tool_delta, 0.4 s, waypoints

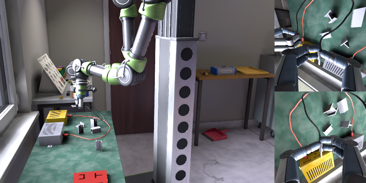R -346 510 1514, 15 90 -40, 3 -41 -91, 2, tips 0 -10 126, 12 8 130, -12 11 131. L -324 469 1399, -20 90 39, 22 43 -88, 2, tips 0 9 126, 12 -9 130, -12 -11 131. Base. Camera 610, 0 26 96, 100 0 0

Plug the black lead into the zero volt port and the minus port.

R474492559504488480498t500516488i500486491m500483489 L475544575496503510498t500484489i500514490m500517490 B500500500
